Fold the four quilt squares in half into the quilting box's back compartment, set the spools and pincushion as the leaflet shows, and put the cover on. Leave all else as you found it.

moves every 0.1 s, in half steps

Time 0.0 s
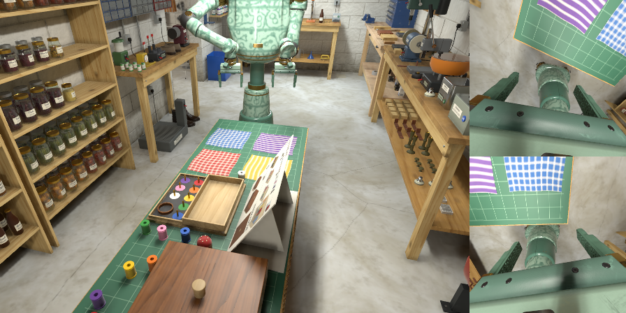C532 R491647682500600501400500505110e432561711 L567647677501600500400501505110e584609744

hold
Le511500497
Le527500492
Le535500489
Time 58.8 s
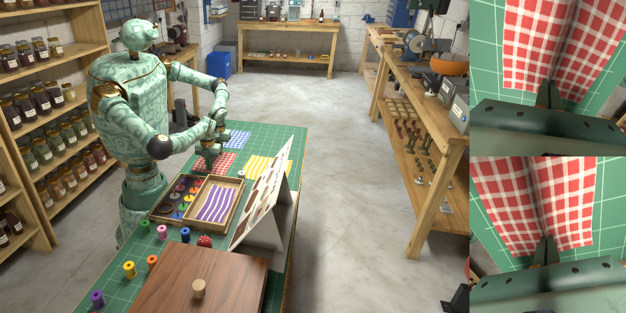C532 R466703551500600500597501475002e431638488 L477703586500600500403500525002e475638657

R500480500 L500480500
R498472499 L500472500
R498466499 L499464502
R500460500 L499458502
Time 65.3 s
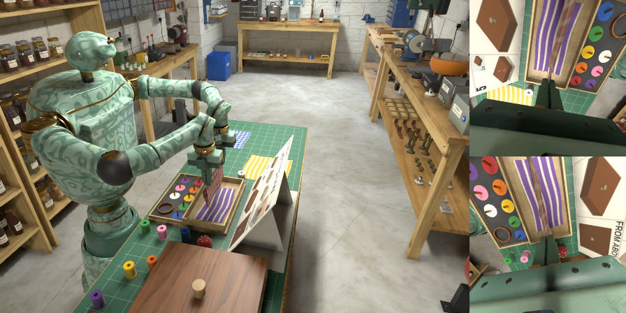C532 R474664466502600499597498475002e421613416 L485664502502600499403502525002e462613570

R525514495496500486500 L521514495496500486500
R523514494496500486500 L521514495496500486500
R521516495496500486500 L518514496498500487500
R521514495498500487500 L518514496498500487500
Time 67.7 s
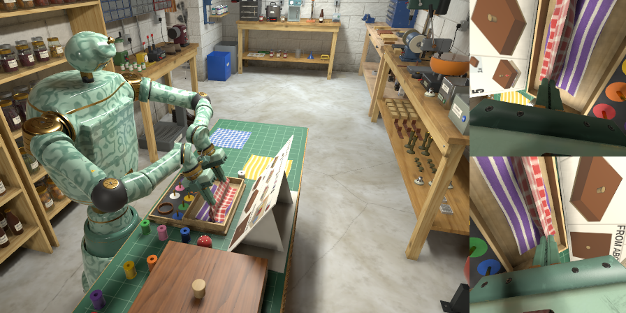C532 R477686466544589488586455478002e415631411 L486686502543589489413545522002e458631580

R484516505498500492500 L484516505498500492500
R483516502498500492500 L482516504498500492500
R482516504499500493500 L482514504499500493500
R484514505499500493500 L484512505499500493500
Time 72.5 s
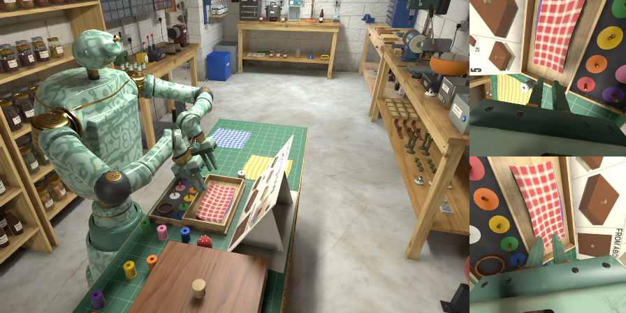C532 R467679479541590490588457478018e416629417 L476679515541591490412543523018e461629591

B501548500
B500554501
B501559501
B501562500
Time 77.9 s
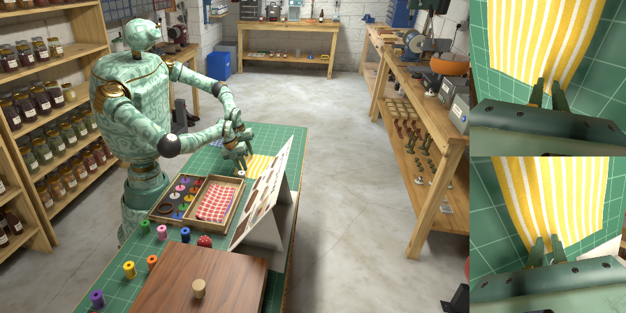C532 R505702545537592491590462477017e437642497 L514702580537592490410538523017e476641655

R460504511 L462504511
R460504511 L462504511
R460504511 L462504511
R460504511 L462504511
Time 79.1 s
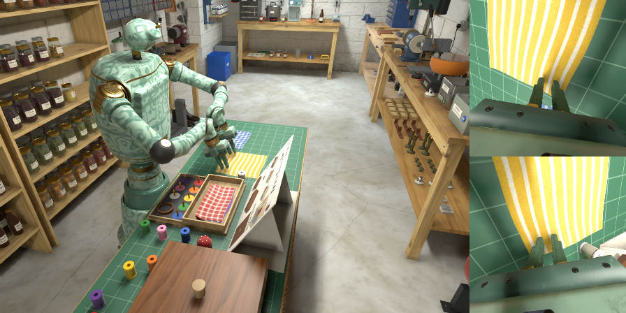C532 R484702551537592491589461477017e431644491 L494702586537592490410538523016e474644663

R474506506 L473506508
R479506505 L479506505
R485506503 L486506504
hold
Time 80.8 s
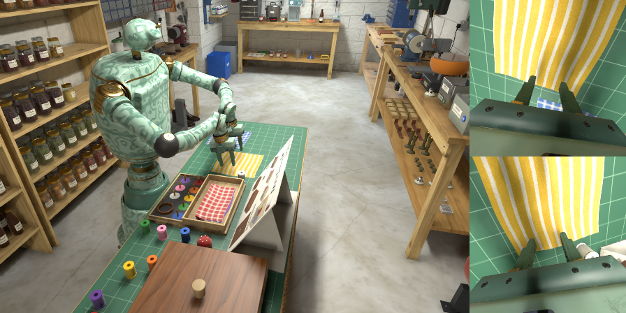C532 R489697549516599496595483475048e436639494 L499697584516599496404517524047e477638657

R523500492506500519507 L527500492506500519508
R524500493505500521500 L529500493506500519500
R523502492504500518500 L527502492504500518500
R517510493503500511500 L519512494502500513500
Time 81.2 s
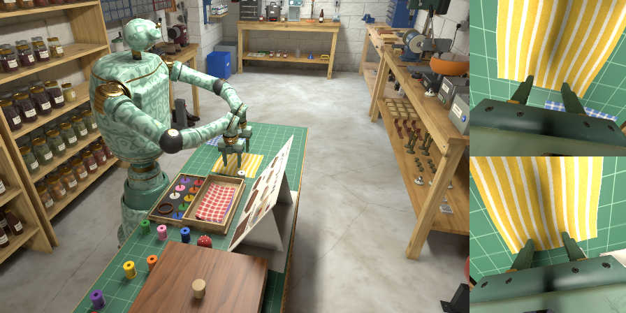C532 R494698547502600499597498475055e440637499 L505698583502600499403502525055e478637650

R509520496 L510520498
R503524499500500500500 L503522499
R500520500 L500520500
R500514500 L500516500
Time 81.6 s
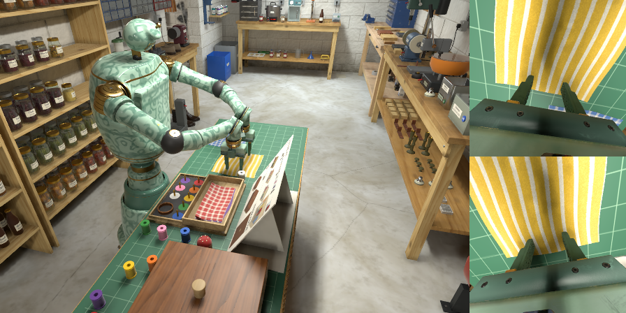C532 R495702547500600500597500475055e440639501 L506702582500600500403500525055e477639648

R500510500 L498510499
R500508500 L498506499
L499504502
R497504501 L499504502
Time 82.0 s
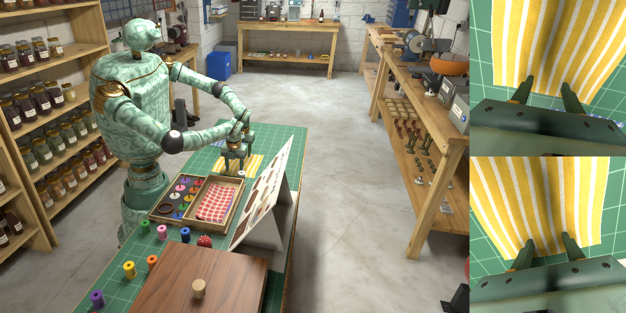C532 R495703547500600500597500475055e440640501 L506703582500600500403500525055e477640647

hold
hold
R500504500500500500495 L500504500500500500494
hold
hold
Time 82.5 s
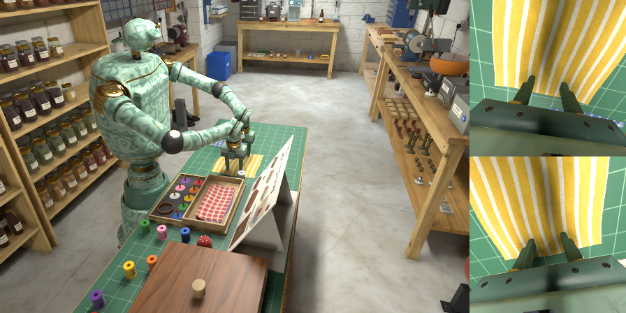C532 R495703547500600500597500475050e440640502 L506703582500600500403500525050e477640647

R500504500
R500504500500500500494 L499504502500500500494
hold
hold
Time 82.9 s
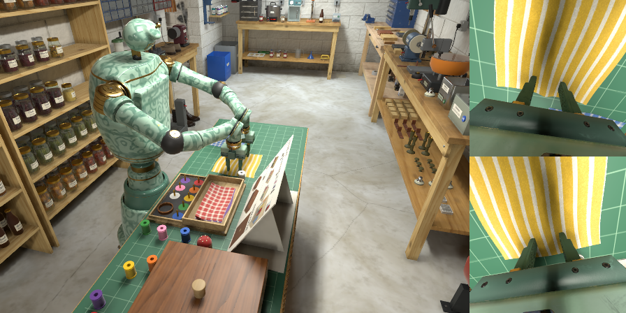C532 R495703547499600500597501475045e440640502 L506703582500600500403500525044e477640647

R500504500499500497494 L500504500500500500495
hold
R500504500500500500500
hold
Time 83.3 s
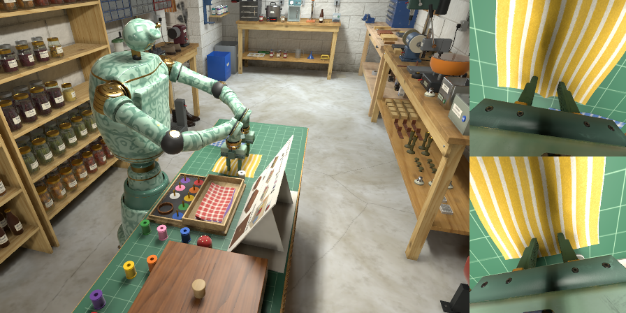C532 R495703547500600500597500475039e440640502 L506703582500600500403500525040e477640647

R500504500500500500495 L500504500500500500494
hold
hold
hold
R500504500500500500495 L499504502500500500494
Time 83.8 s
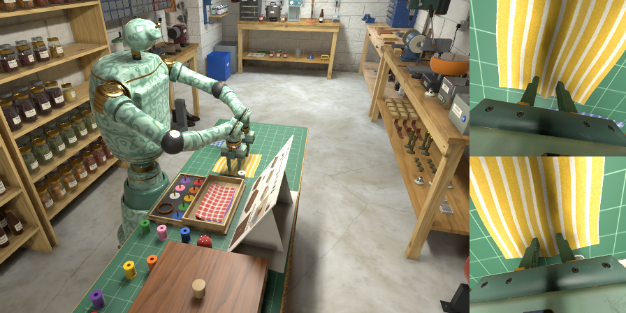C532 R495703547500600500597500475030e440640502 L506703582500600500403500525029e477640647

hold
hold
hold
R501504498501500498494 L500504500500500500495
hold
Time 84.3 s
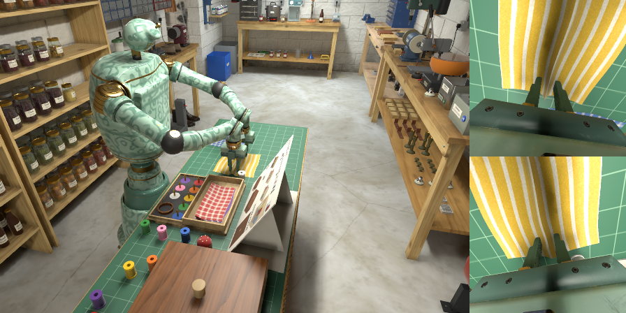C532 R495703547500600500597500475025e440640501 L506703582500600500403500525025e477640647

hold
hold
R500504500498500499494 L501504503500500500494
hold
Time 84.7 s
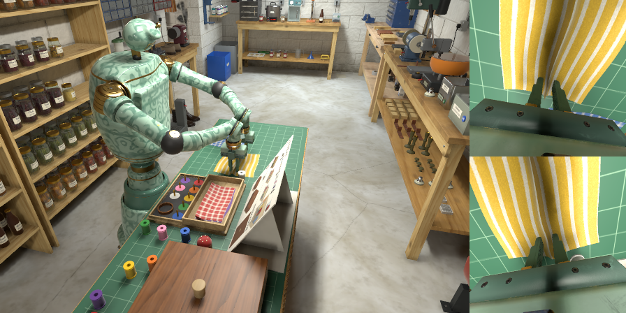C532 R495703547500600500597500475020e440640501 L506703582500600500403500525019e477640647

hold
R501504498
R501504498500500500494 L500504500500500500494
hold
hold
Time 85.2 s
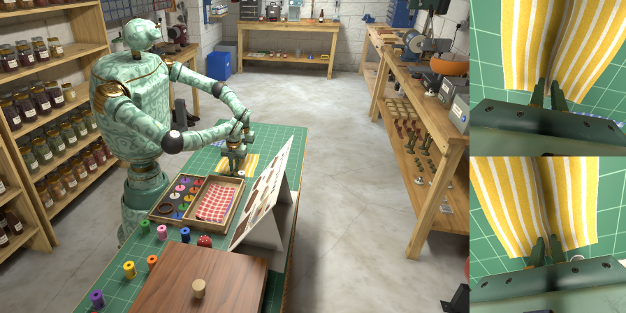C532 R495703547500600500597500476014e440640502 L506703582500600500403500525014e477640647

hold
R501504498500500500493 L502504501500500500493
R501504498500500500493 L502504501500500500493
R500504500500500500495 L499504502500500500495
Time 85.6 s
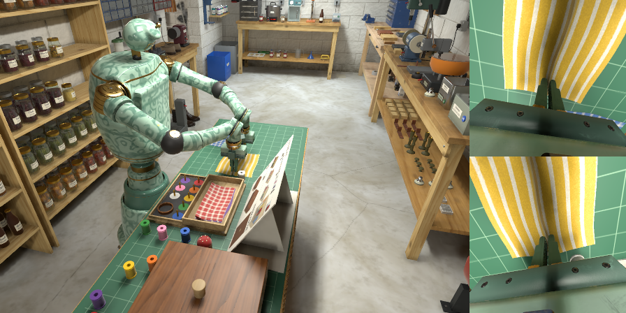C532 R495703547500600500597500476004e440640502 L506703582500600500403500525002e477640647

hold
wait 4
R498498499 L500498500
R498492499 L500490500
R500480500 L499480502
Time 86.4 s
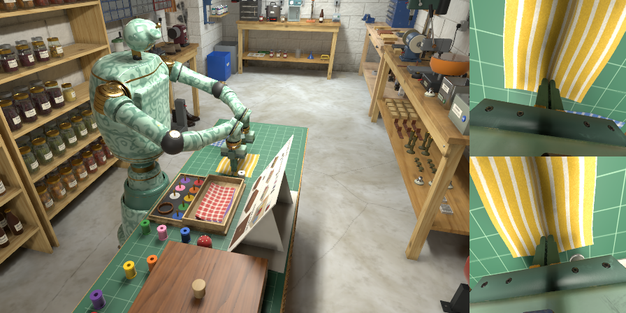C532 R495703547500600500597500476002e440640501 L506703582500600500403500525002e477639647

R500472500 L499472502
R498464499 L499464502
R498458499 L500458500
R498452499 L499454502
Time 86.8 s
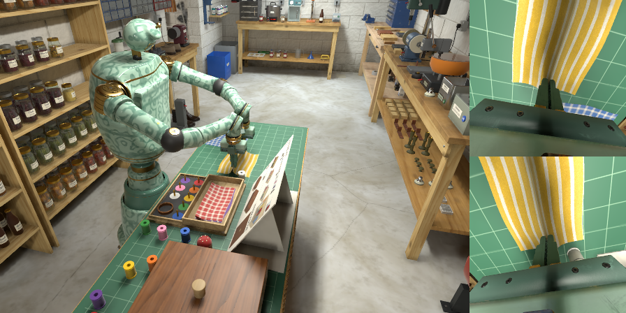C532 R495696547500600500597500476002e440636500 L506696582500600500403500525002e478636648

R500448500 L499450502
R499446502 L499446502
R497444501 L499442502
R497442501 L497442501
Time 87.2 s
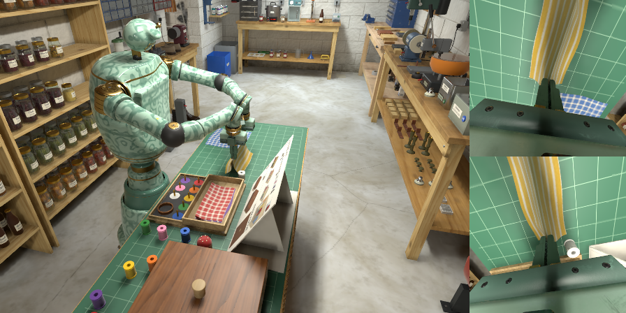C532 R495685547500600500597500476002e442630498 L506685582500600500403500525002e480629650

R496442500 L497442501
R496444500 L496444503
R496448500 L495446502
R496450500 L495452502
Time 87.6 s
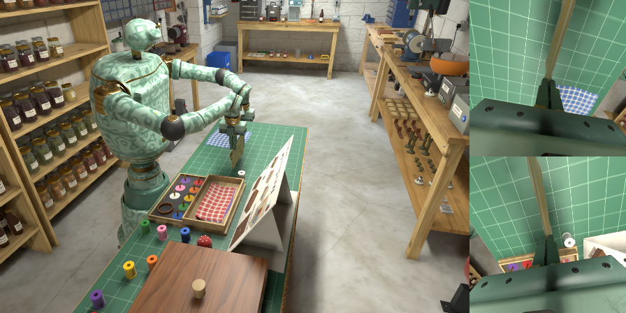C532 R495673547500600500597500475002e443622496 L506673582500600500403500525002e482622650

R495456502 L495456502
R493464501 L494464503
R493472501 L494472503
R495478502 L495480502
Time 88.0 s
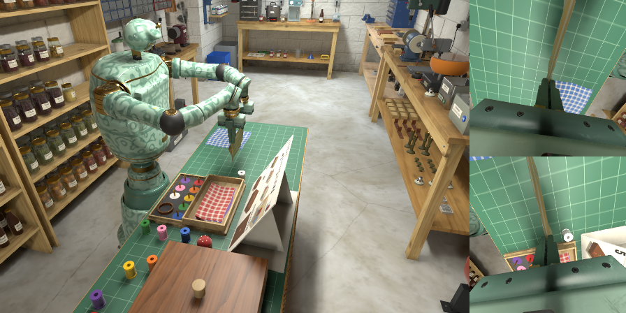C532 R494665547500600500597500476002e443617496 L505665583500600500403500525002e483617651

R495486502 L495486502
R495492502 L496492503
L497496501
hold
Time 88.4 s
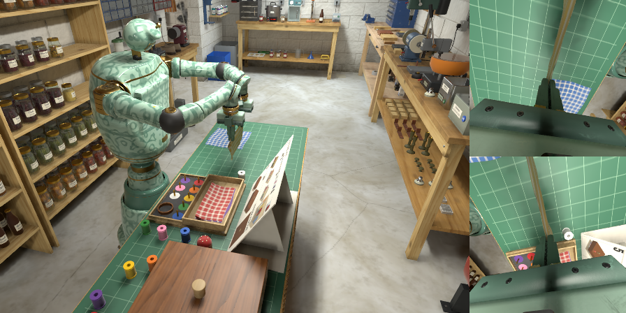C532 R493663547500600500597500476002e443615495 L504663583500600500403500525002e483615651

hold
hold
hold
B500495500
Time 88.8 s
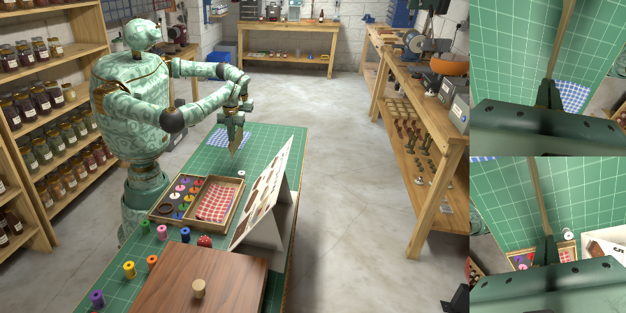C532 R493664547500600500597500476002e443615495 L504663583500600500403500525002e483615651

B500487500
B500477500
B500467499
B500458499
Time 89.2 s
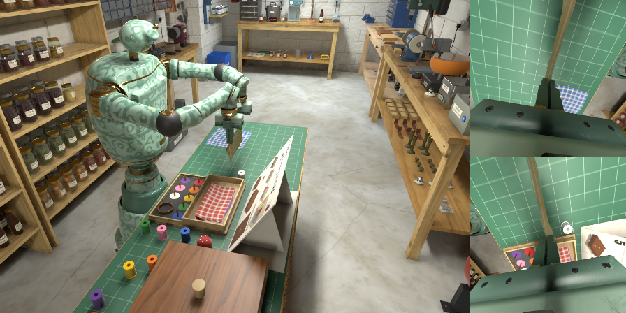C532 R491663539500600500597500475002e441615487 L502664575500600499403500525002e481615643

B500452500
L498498499501500498500 B500447500
B500441500
B500438499
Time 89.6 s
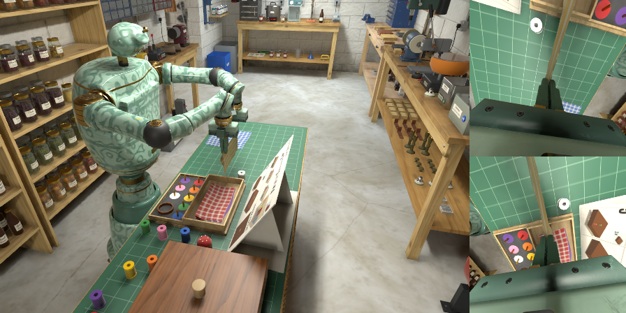C532 R486664518500600500597500475002e435615466 L497663553500600500403500525002e475615622

B499436499
B499438499
B500439500
B500442500
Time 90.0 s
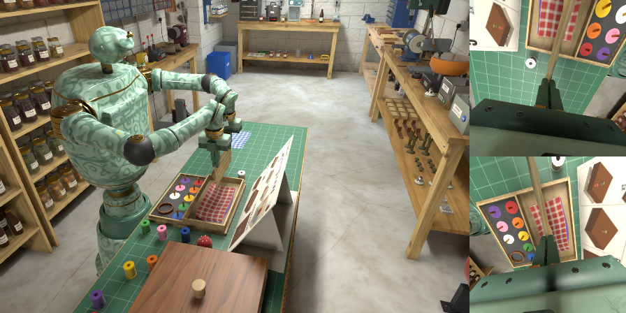C532 R479663492500600500597500475002e429615440 L490663527500600500403500525002e469615596

B500447500
B500454499
B500460499
B500469500
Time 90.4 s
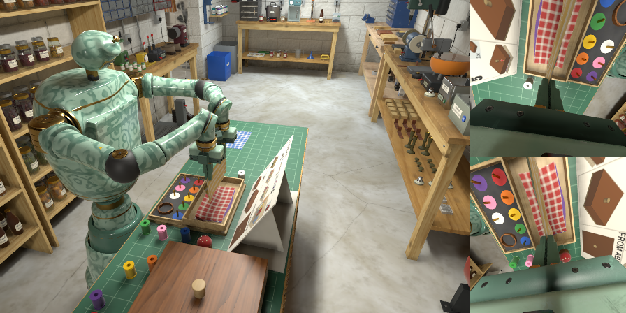C532 R474664472500600500597500475002e423615421 L485663508500600500403500525002e464615576

B500479500
B500488500
hold
hold
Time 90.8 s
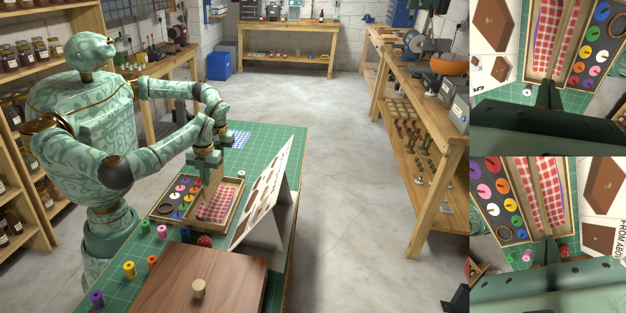C532 R472664466500600500597500475002e422615415 L483663502500600500403500525002e462615571

hold
hold
hold
hold
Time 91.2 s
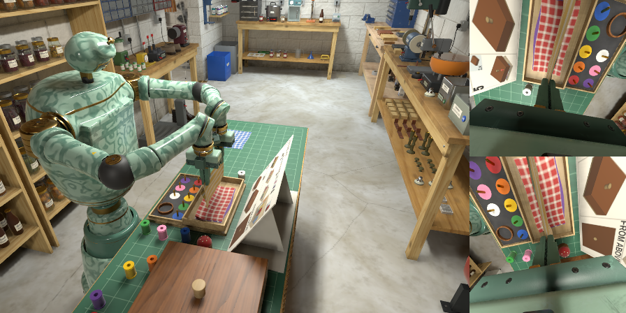C532 R472664467500600500597500475002e422615415 L483663502500600500403500525002e462615571

hold
R513504498498500495500 L511504497498500495500
R526508494497500489500 L523508494497500489500
R530512491496500486500 L529512493498500487500
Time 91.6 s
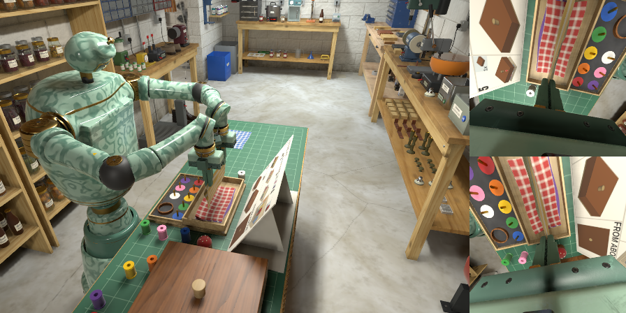C532 R476665466504600499597496475002e422616416 L486665501505600499403505525002e462616570

R529512493496500486500 L526512494498500487500
R526512494498500487500 L522512493496500486500
R523512494498500487500 L521512495496500486500
R521514495496500486500 L518514496497500489500
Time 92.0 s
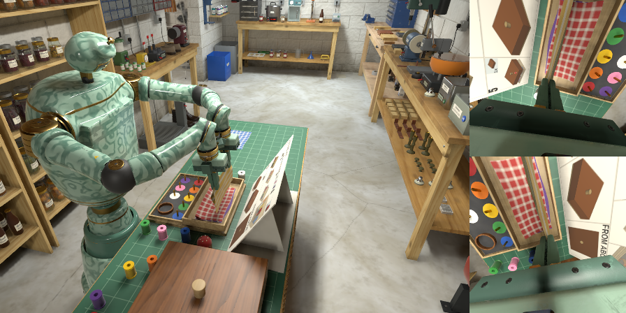C532 R481668465513599497596487475002e422620416 L491668500514599497404514525002e462619570

R521516495495500488500 L518516496497500489500
R519516494497500489500 L515516497497500489500
R516516495497500489500 L514518499497500489500
R514516496498500487500 L511518497497500489500
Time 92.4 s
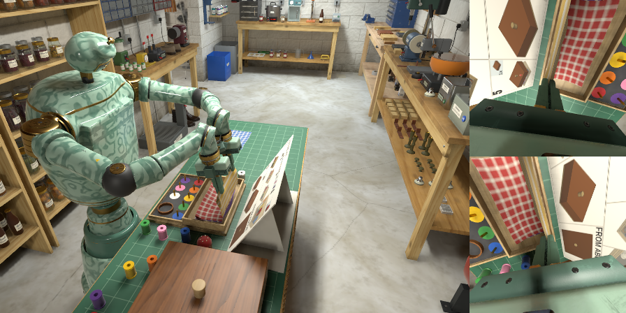C532 R485671464521598494595478476002e422623417 L495671499521598495405521525002e461623571

R510518498498500487500 L505518498498500487500
R503520499498500487500 L500518500498500487500
R497518501496500486500 L496518503496498486500
R492518502496500486500 L492518502496498486500
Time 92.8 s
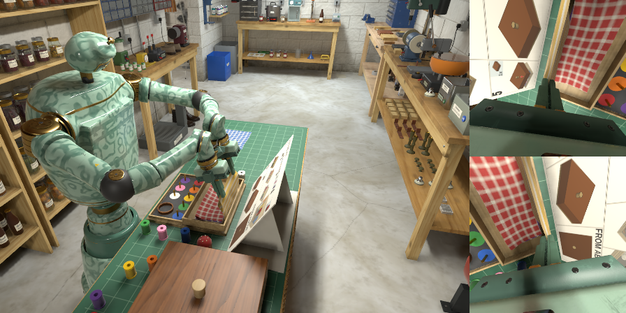C532 R486675463530595492592469476002e420627415 L495676499530595493408531523002e461626573

R489518503496500486500 L489518503496500486500
R487518502495500488500 L489518503496500486500
R487518502497500489500 L486518504498500487500
R485516503498500487500 L486516504497500489500
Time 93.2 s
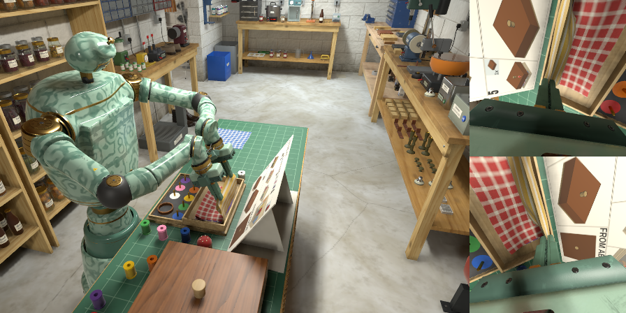C532 R484679464538592490589460477002e418630413 L492679500539592491411540523002e460630576

R482518504498500487500 L484516505497500489500
R482516504497500489500 L482516504498500487500
R484514505497500489500 L481516506498500487500
R482516504495500488500 L483516507498500487500
